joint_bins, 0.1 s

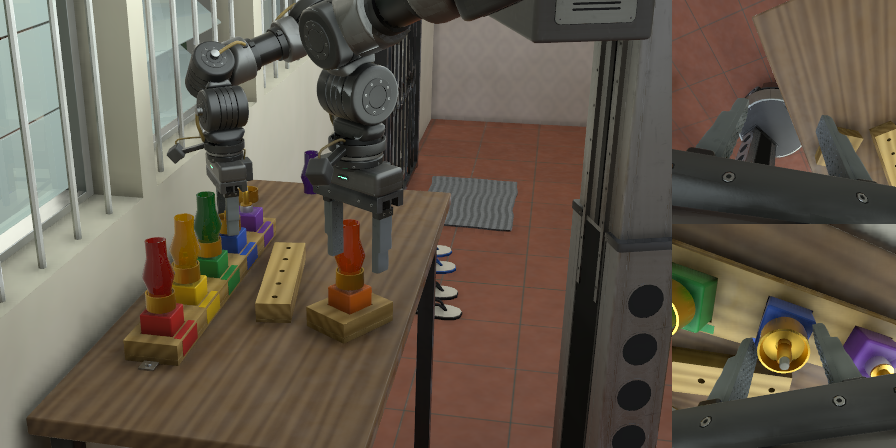R joints 50 8 -52 46 -77 -48 97, 562 -142 883, 0 0 -100, 21 -98 0, 55. L joints 88 55 -115 118 -67 -13 7, 409 369 1031, 0 0 -100, 60 -80 0, 67. Torso joints 945. Base. Camera 579 1465 1511, -12 -92 -37, -99 13 -1

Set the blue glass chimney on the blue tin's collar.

129 128 129 131 124 127 132 128 128 128 128 128 128 128 128 156 128 128 128 128
